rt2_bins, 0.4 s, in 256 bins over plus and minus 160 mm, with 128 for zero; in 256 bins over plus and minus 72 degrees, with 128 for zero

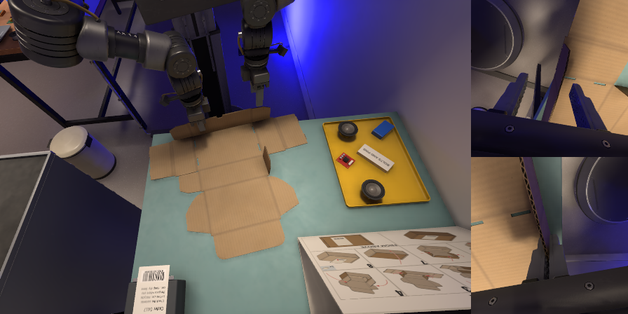R 434 -106 894, 3 0 -100, -100 9 -3, 3. L 430 98 956, 6 -3 -100, 99 -9 7, 58. Base. Camera 944 -91 1522, -49 8 -87, 31 95 -9

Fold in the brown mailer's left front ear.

0 128 128 128 128 128 128 255 111 140 91 130 132 129 121 128 128 128
